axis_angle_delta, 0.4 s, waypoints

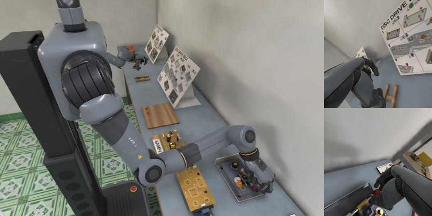R 595 -369 59, 0 0 -100, 44 -90 0, 20, tips 17 29 123, 25 65 124, 6 65 125, -13 40 65. L 360 620 150, 20 28 -94, -74 -59 -33, 20, tips 17 -21 108, 26 -71 109, 6 -44 74, -13 -40 66. Base. Camera 131 -643 714, 23 77 -60, 96 -29 0

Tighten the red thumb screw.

right position: -0.3 0.0 0.0; rotation: 0.01 0.00 1.00 49.6; gripper: 2.0; thumb: 0.0 -0.1 0.0; index: 0.0 0.0 0.0; middle: 0.0 0.0 0.0; ring: 0.0 0.0 0.2
left position: -0.1 -0.1 0.1; rotation: -0.70 -0.06 -0.72 0.9; gripper: 2.0; thumb: 0.0 0.0 0.0; middle: 0.0 -0.1 -0.1; ring: 0.0 0.0 0.0
base: 0.0 0.0 0.0
